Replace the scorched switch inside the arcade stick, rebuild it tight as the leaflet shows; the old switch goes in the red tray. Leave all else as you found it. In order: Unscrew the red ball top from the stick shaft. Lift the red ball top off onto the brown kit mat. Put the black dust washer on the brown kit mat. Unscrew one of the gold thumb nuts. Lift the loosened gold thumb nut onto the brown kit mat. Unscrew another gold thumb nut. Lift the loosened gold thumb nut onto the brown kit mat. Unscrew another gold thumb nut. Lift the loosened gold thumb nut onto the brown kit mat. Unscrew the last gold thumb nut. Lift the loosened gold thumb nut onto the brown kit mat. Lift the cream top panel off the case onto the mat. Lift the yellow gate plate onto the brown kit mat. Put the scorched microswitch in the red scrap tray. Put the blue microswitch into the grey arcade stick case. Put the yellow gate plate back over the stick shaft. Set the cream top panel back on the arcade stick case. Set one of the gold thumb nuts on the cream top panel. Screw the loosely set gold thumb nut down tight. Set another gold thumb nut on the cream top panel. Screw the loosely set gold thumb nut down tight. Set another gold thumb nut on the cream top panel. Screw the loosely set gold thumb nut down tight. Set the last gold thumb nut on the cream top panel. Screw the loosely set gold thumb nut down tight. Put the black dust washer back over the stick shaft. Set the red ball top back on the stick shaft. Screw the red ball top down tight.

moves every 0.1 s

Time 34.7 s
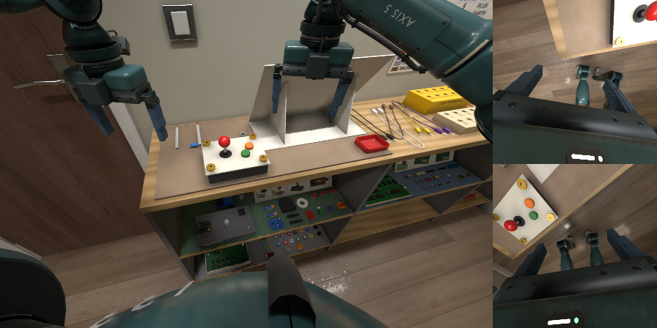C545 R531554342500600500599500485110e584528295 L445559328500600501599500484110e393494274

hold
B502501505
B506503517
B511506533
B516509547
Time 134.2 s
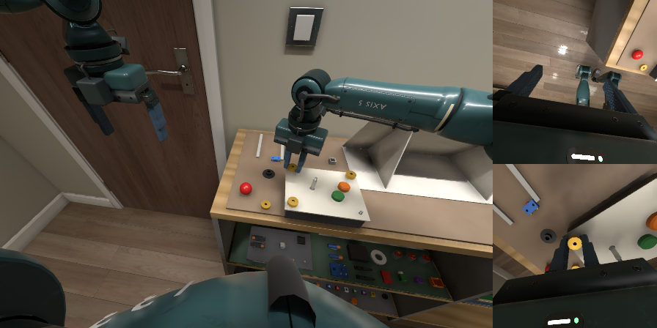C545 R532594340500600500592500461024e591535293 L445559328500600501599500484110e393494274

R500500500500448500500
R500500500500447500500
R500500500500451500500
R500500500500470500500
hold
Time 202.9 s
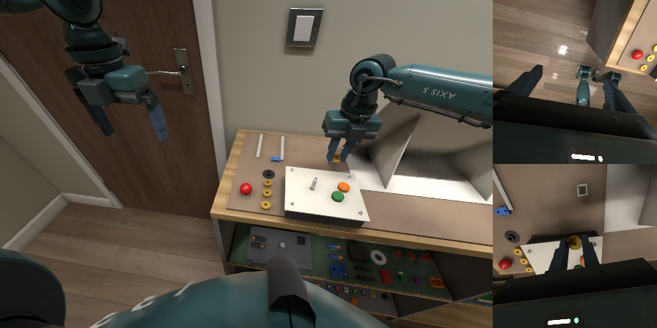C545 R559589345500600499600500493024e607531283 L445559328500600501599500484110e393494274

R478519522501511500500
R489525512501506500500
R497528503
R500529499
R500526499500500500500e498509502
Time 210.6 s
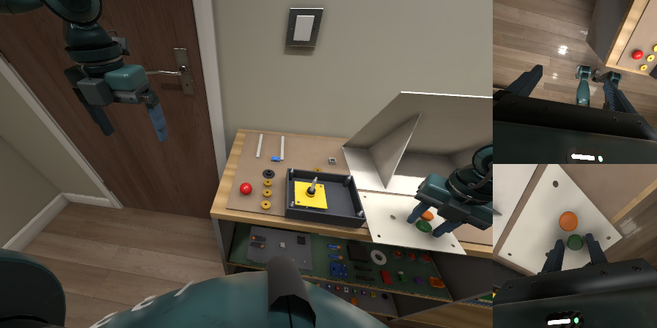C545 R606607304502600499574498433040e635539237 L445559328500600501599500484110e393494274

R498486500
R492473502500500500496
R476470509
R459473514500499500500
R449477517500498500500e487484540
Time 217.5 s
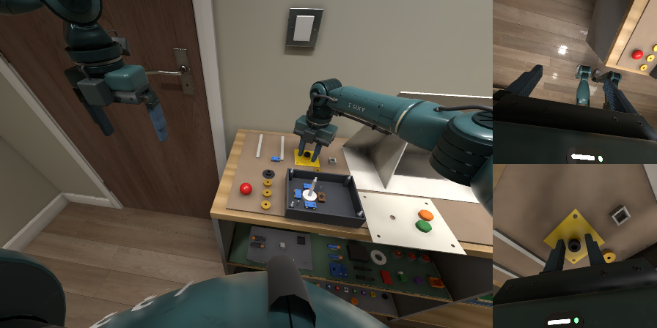C545 R551607366500600500579500438036e580543297 L445559328500600501599500484110e393494274

R500486500500501500500
R500471497500503500495
R500464482500512500500
R499464467500523500500e535471484
R499467454500533500500
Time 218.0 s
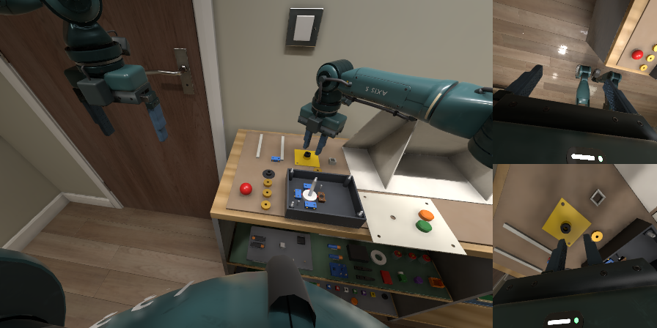C545 R551595361500600500570500428031e589533294 L445559328500600501599500484110e393495274

R499471445499539500500
R499473441499541501500
R499477442499541500500
R499491450499536500500
R499509461499528500500
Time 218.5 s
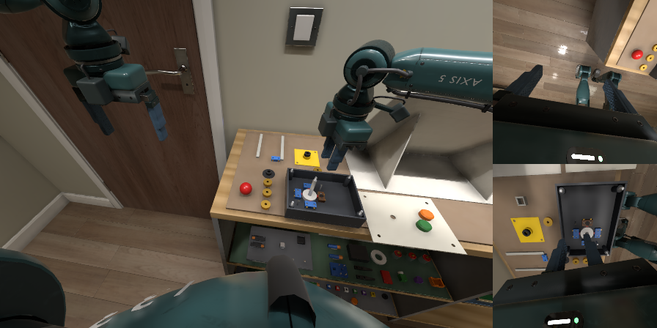C545 R550581329500600501499501400031e608522280 L445559328500600501599500484110e393494274

R500528478498516500500
R500539493
R500538499e500514504
R499530499
R499517499
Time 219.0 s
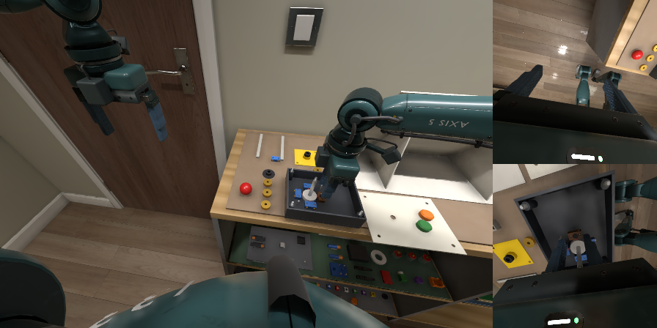C545 R550598323500600500485500401031e610529280 L445559328500600501599500484110e393494274

hold
hold
hold
hold
R500507500
R500513500
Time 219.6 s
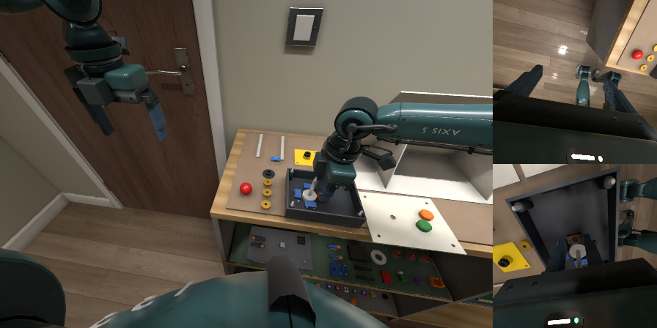C545 R550602323500600500485500401031e610530280 L445559328500600501599500484110e393494274

R501512500
R500507500
R500503500
R500501500
R500500500501500500492
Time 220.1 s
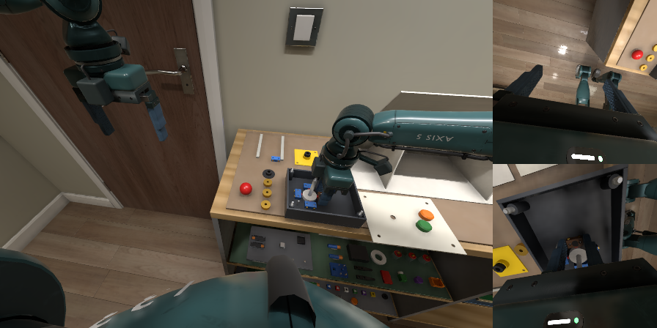C545 R550604323500600500485500401031e610532281 L445559328500600501599500484110e393494274

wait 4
R500500500500500500494
hold
hold
R500490500
R500480500
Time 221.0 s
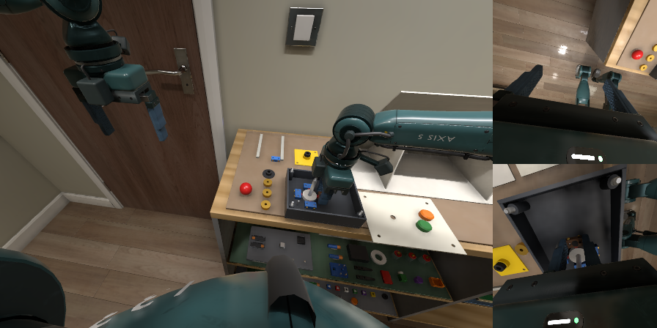C545 R550603323500600500485500401027e610531280 L445559328500600501599500484110e393494273

R500475500
R500475500
R500475500
R501475501
R504474500
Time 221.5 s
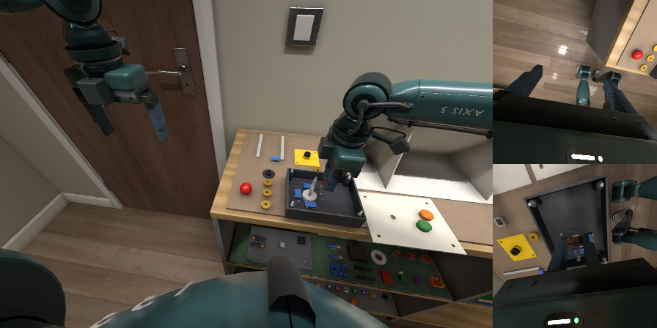C545 R550590323500600501485501401027e611525279 L445559328500600501599500484110e393494274

R510475499e506486490
R527483495
R543494492499500500500
R553502491
R556506490
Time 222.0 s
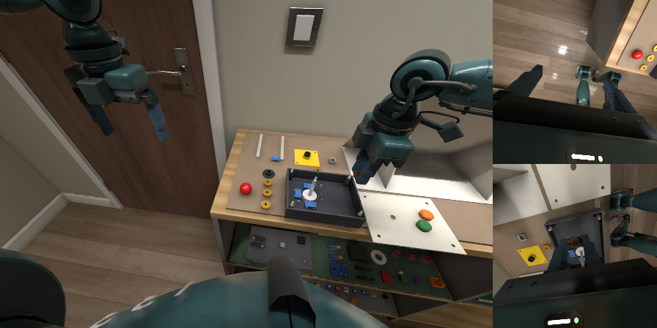C545 R568582321500600500485500401027e621524267 L445559328500600501599500484110e393494274

R556508489
R557509490
R557509490500500500500e517509465
R557508490e514507466
R556507490
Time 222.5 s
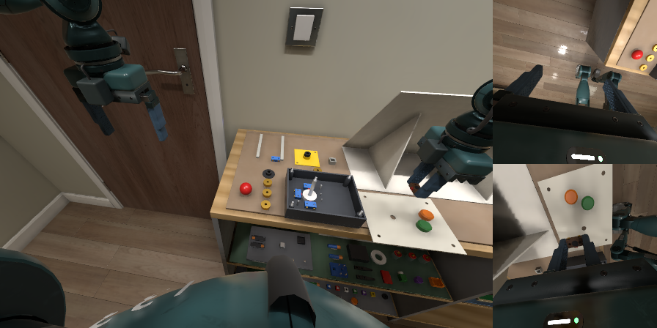C545 R599586315499600500485500401027e632530247 L445559328500600501599500484110e393494274

R557508490
R557508491
R557508491
R557508490
R557508490
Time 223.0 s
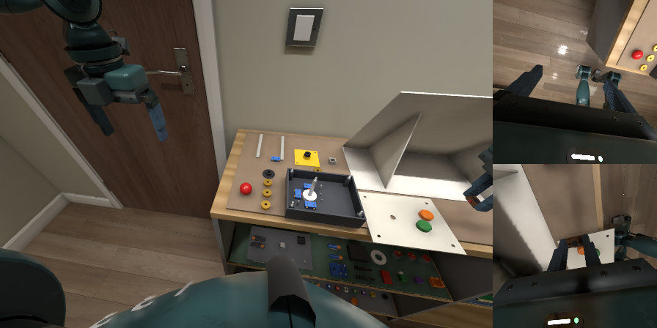C545 R628590310499600500485500401027e636536234 L445559328500600501599500484110e393494274

R557508490
R557508490
R555508491e499499502
R551509492
R538511494
